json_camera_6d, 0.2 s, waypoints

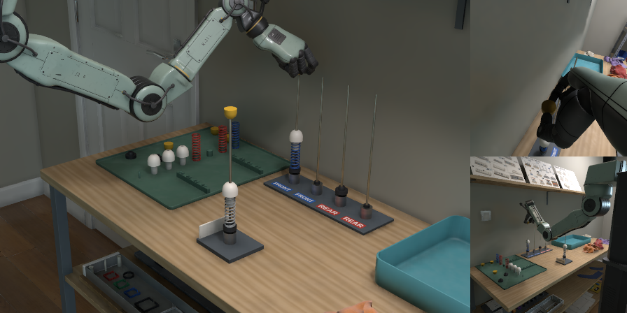R 174 -227 2031, 32 64 69, 75 27 -60, 12, tips 23 35 128, 24 77 130, 8 54 75, -13 52 67. Base. Camera 947, 1 -92 -40
{"arm": {"position": [0.174, -0.227, 2.031], "rotation": [0.571, -0.718, 0.398, 0.755, 0.268, -0.599], "gripper": 0.012, "thumb": [0.023, 0.035, 0.128], "index": [0.024, 0.077, 0.130], "middle": [0.008, 0.054, 0.075], "ring": [-0.013, 0.052, 0.067]}, "base": [0.000, 0.000, 0.000]}

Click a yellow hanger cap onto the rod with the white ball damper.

{"arm": {"position": [0.174, -0.228, 2.031], "rotation": [0.570, -0.720, 0.396, 0.754, 0.266, -0.601], "gripper": 0.017, "thumb": [0.023, 0.030, 0.129], "index": [0.024, 0.081, 0.130], "middle": [0.008, 0.054, 0.075], "ring": [-0.013, 0.051, 0.067]}, "base": [0.000, 0.000, 0.000]}
